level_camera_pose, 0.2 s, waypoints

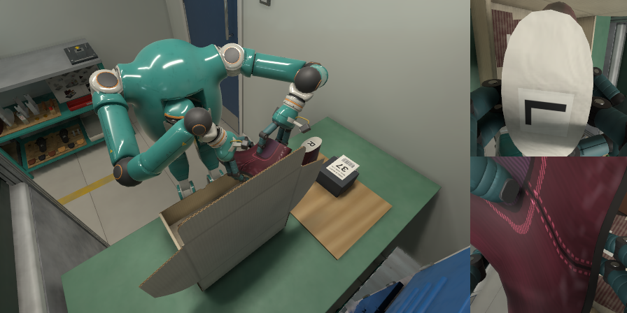R 24 572 472, 55 83 8, -29 28 -91, 97, tips 0 -65 146, 12 53 146, -12 45 147. L 83 523 481, -48 75 -46, -62 -66 -43, 45, tips 0 33 145, 12 -30 146, -12 -28 146. Base. Camera 808, -2 75 66, 100 3 0
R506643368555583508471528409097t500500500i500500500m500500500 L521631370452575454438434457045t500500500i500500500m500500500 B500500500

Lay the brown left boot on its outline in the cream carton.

R507642368555583508471528409069t500536500i500473499m500480498 L521631370452575454438434457030t500475492i500520495m500518495 B499500500
